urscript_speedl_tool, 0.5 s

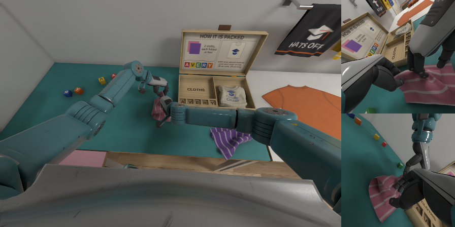R -30 588 364, -7 98 17, -33 -19 92, 30, tips 15 25 124, 21 69 126, 4 69 125. L -50 573 452, 4 100 -8, -89 0 -45, 0, tips 16 -42 122, 21 -57 125, 4 -57 124. Base. Head 3 60. Camera 1418, 0 87 50, 100 0 0

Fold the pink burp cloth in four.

speedl(in_tool([0.003, 0.008, 0.044, 0.06, 0.01, -0.03]), a=5) # right
rq_move(178) # right
set_thumb([0.000, 0.000, 0.000]) # right
set_index([0.000, 0.000, 0.000]) # right
set_middle([0.000, 0.000, 0.000]) # right
speedl(in_tool([0.000, 0.000, 0.000, 0.00, 0.00, 0.00]), a=5) # left
rq_move(255) # left
set_thumb([0.000, 0.000, 0.000]) # left
set_index([0.000, 0.000, 0.000]) # left
set_middle([0.000, 0.000, 0.000]) # left
set_base([0.000, 0.000, 0.000])
set_head([0.00, 0.00])
